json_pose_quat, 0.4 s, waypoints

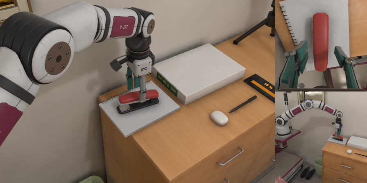R 964 261 83, 1 0 -100, -20 -98 0, 59. Camera 563 -288 712, 43 59 -68, 82 -57 2
{"arm": {"position": [0.964, 0.261, 0.083], "rotation": [0.001, 0.995, -0.099, 0.007], "gripper": 0.059}}

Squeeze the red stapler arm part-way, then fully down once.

{"arm": {"position": [0.926, 0.270, 0.099], "rotation": [-0.001, 0.995, -0.099, 0.002], "gripper": 0.000}}
